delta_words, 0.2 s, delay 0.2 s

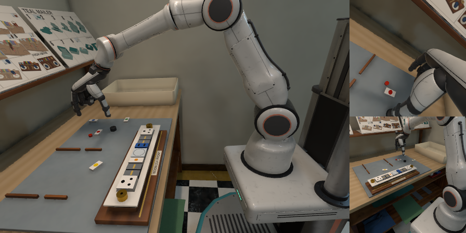R -378 321 726, 0 100 0, -98 0 18, 82, tips 22 -5 177, 21 135 178, 9 62 105, -14 57 94, -30 56 85. Base. Camera 429, -3 45 89, 100 6 0

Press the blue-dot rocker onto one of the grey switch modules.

R left 43 down 16 away 80 ccw 1 close 30t500521500i500479499m500500500l499500499 B500500500
